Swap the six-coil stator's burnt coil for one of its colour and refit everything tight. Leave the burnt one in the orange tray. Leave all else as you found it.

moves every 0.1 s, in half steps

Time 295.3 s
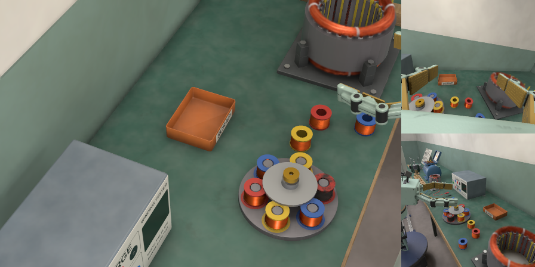C548 R573703478428518567567497574176e641571441

hold
R494498496495496504500
R487496488488492509492
R474494478477482513500
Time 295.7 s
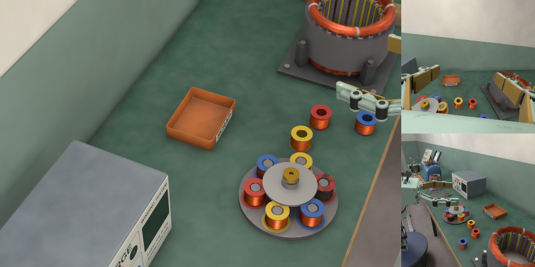C548 R571702477424519563564505576168e641570440

R465496470463472516489
R462498467453466511500
R464504467450462504488
R466506468450462493500
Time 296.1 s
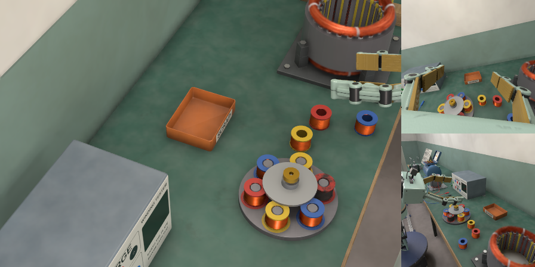C548 R563702470410528534543536583147e638562434

R470510471452464482490
R470510473455468470500
R472512476458472462490
R474512476463478454500
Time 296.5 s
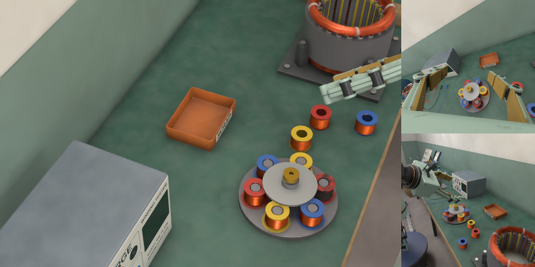C548 R558704465413549504534554577129e624550427

R474514478470484449500
R476512477476488447492
R477514479480492446500
R477514479486496445491
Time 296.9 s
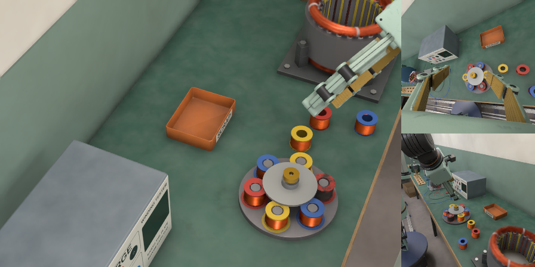C548 R552708459440578483549553569118e605540418

R474516478492500445500
R474518478497504448493
R474518478502506450500
R476520477506508455500
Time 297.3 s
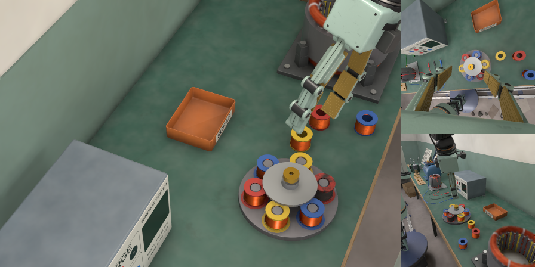C548 R547712455470594483568533566105e585533409

R474520478510510460500
R476522477514510463500
R474528476516510468500
R471530475517512477500
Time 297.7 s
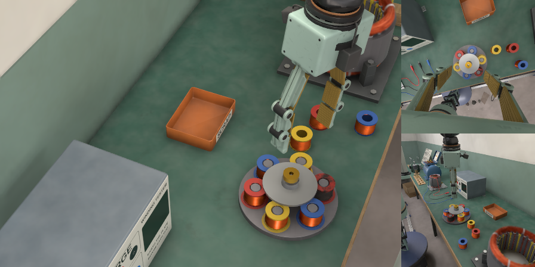C548 R543716451492599492577511562105e569530401

R474528476513510484500
R478522482511506489500
R488514490
hold
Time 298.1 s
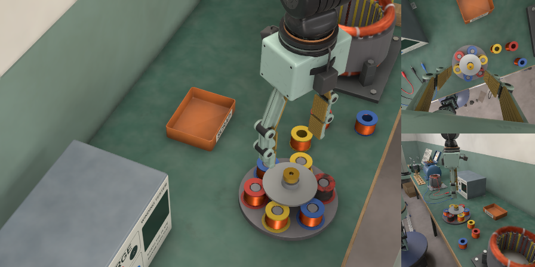C548 R538721447500600500581499559105e560531399

hold
hold
R503520503500502500460
R507544506500502500460
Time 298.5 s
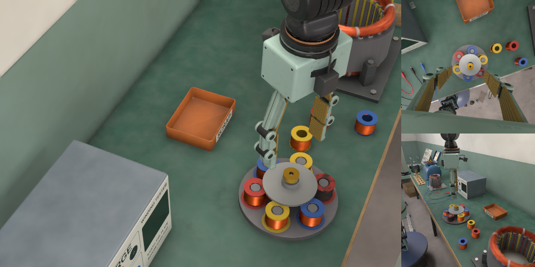C548 R538724448500600500581500558100e560532400

R509568507500502500460
R509574507500502500460
R506570504500502500468
R503558503
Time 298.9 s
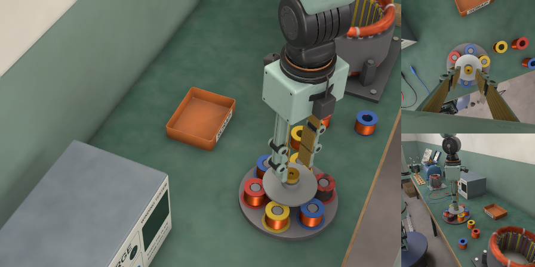C548 R540739449501600499582500557047e556542412

R502540499
R500530500
R499518498
hold
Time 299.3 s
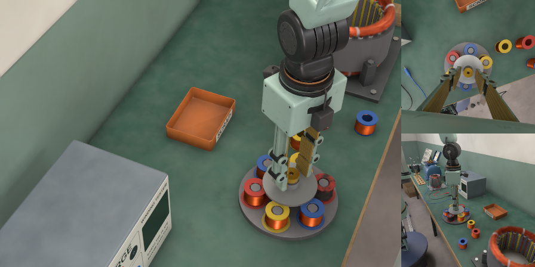C548 R540745449500600500582500557047e554547417

R500498500
R501498502500500500473
R500500500
hold
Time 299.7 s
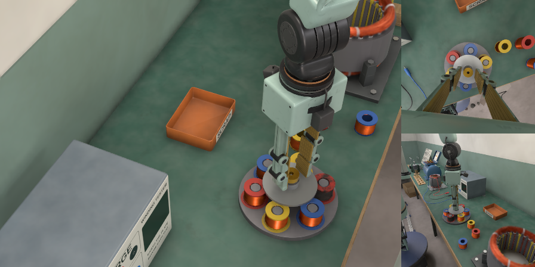C548 R540744449500600500582500557040e554547417

hold
hold
hold
hold
hold
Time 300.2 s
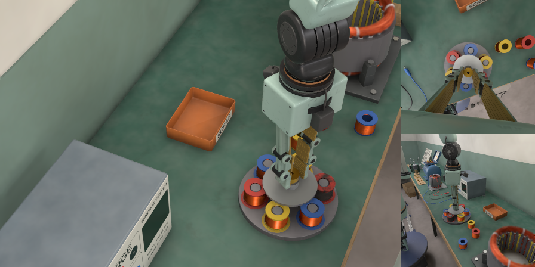C548 R540744449500600500582500557030e554547417

R500500500500466500500
R500500500501430502500
R498500501501416502500
R498500501500418500500
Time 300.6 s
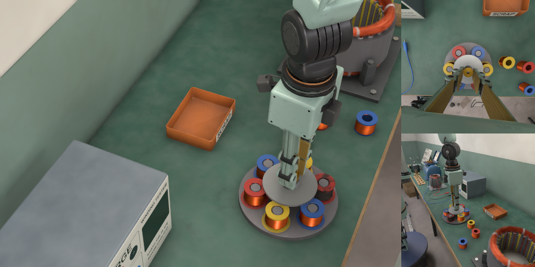C548 R540744449499600500546500589030e554547417

R498498501499420498500
R497498499500420500500
R497498499499420503500
R497498499500420500500
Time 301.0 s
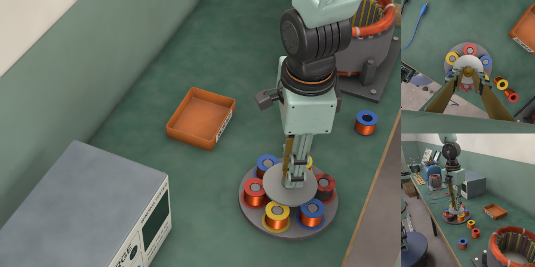C548 R540744449500600500488500599030e554547417

R499498498500420500500
R499498496499418503500
R499498496497420503500
R499498496499420498500
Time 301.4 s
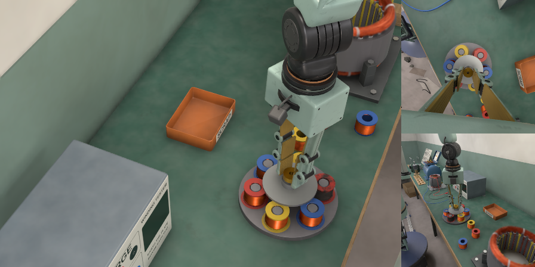C548 R540744449500600500434500575030e555547418

R499498496501420497500
R499498496499418503500
R500498496497420503500
R500498496499422498500
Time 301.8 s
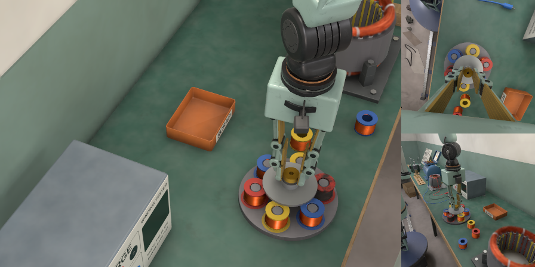C548 R540744449499600500403499524030e555547417

R500498496501420497500
R500498496498420501500
R500498496496420500500
R501498497497418499500
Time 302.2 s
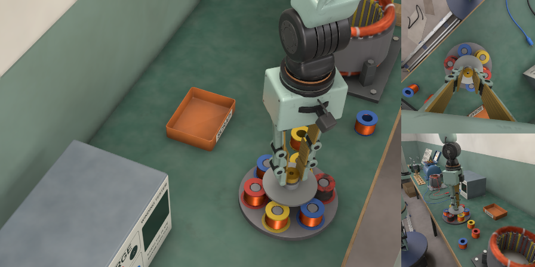C548 R540744449500600500406500465030e554547417

R501498497500418500500
R503498497500418500500
R500498496499418498500
R501498497499418498500
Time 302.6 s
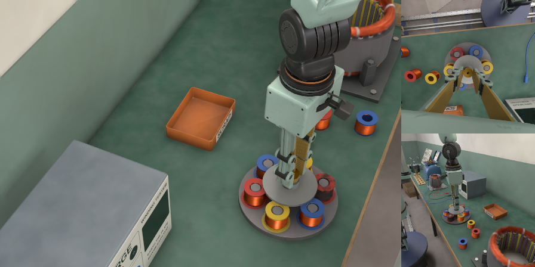C548 R540744449500600500444500417030e554547417

R503498497499416498500
R503498497500416500500
R503498497500418500500
R503498497499418498500
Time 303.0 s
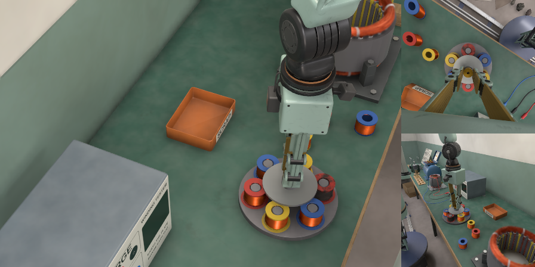C548 R540744449499600500503500400030e554547417

R503496497499416498500
R501496497499416498500
R501496497500418500500
R501496497500418500500
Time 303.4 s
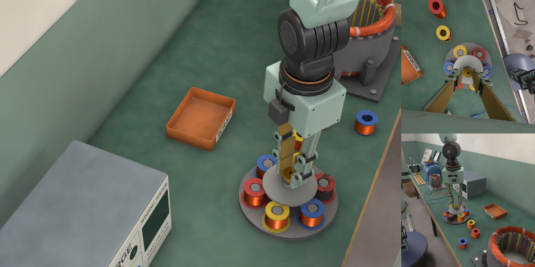C548 R540744449500600500561500421030e554547417

R504496499500416500500
R502496499500416500500
R502496499500418500500
R502496499500418500500
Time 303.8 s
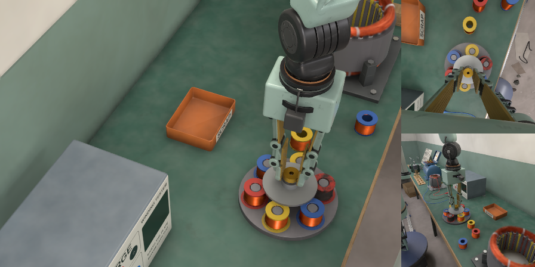C548 R540744449500600500593500464030e554547417

R502496499500416500500
R502496499500418500500
R502496499500440500500
R502496499500472500500
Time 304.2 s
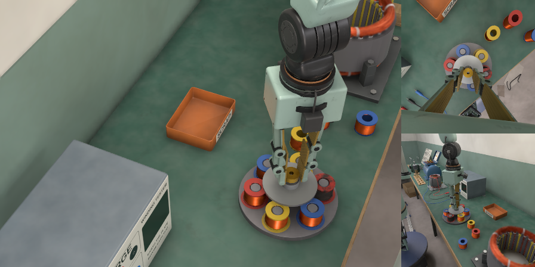C548 R540744449500600500598500521030e554547417

hold
hold
R502496499500500500511
hold
hold
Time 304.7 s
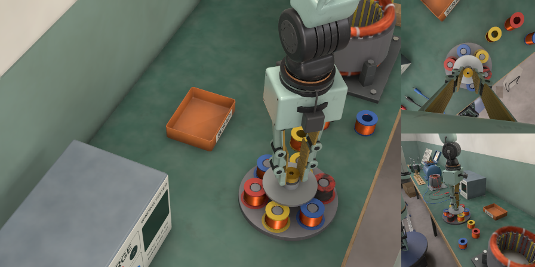C548 R540744449500600500597500523030e554547417

hold
R500500500500510500500
R500500500500540500500
R500500500500568500500
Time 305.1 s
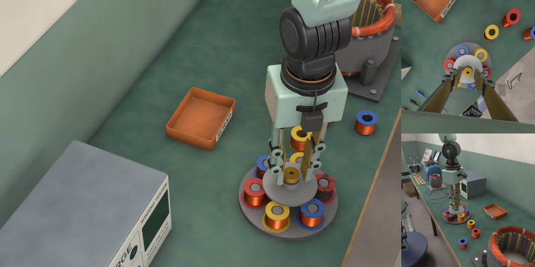C548 R540744449500600500599500510041e555546417

R498500501500580500500
R498500501500582500500
R500500500499584498500
R500500500500584500500
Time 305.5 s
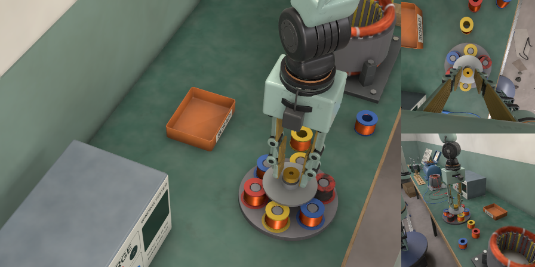C548 R540744449500600500587500451041e554546417

R500502500500582500500
R500500500500582500500
R500500500500584500500
R499500498500584500500
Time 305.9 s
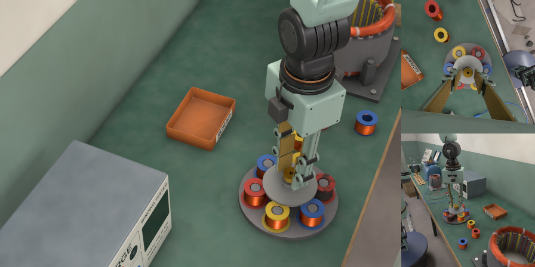C548 R540744449500600500542500409041e554546417

R500500500500582500500
R500500500500582500500
R500500500500582500500
R500500500500582500500
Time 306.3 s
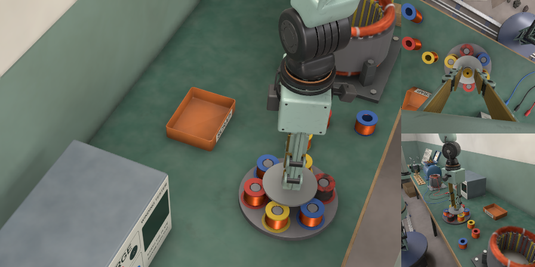C548 R540744449500600500481500402041e554546417

R500502500500584500500
R500500500500584500500
R500500500500582500500
R500500500500582500500
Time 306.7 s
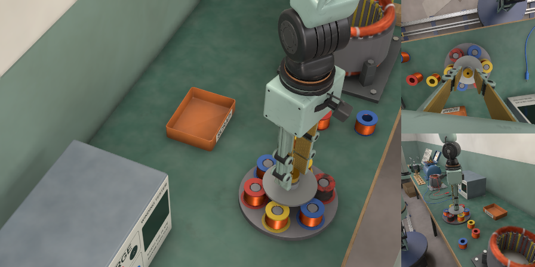C548 R540744449500600500427500431041e554547417

R500500500500582500500
R498500501500582500500
R500500500500580500500
R500500500500578500500
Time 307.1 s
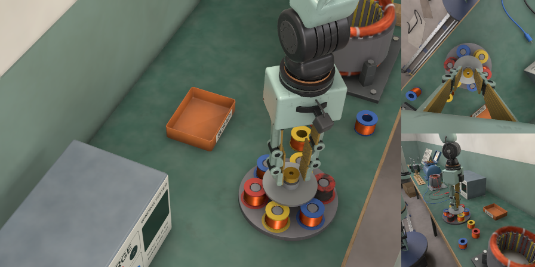C548 R540744449500600500401500486041e554547417

R500500500500580500500
R500500500500580500500
R500502500500580500500
R500502500500580500500
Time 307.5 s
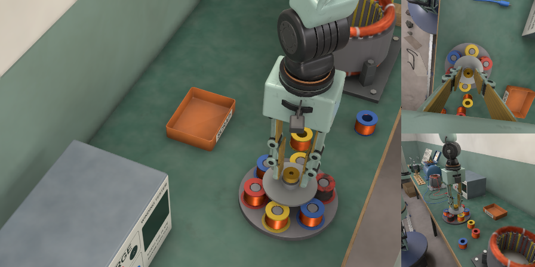C548 R540744449500600500410500545041e554547417

R500500500500580500500
R500500500500580500500
R500500500501578502500
R500500500500578500500
